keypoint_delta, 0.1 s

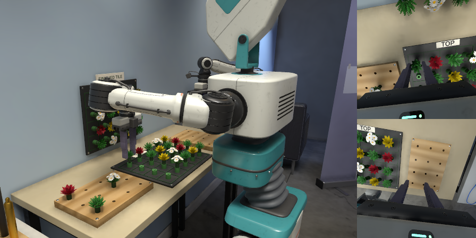R 128 319 1310, -1 100 0, 52 0 85, 53. L -207 421 1031, 0 100 0, 53 0 85, 37. Base. Camera 489, 0 25 97, 100 0 0

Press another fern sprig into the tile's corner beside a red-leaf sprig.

R500500500 L500513500498500496503500504
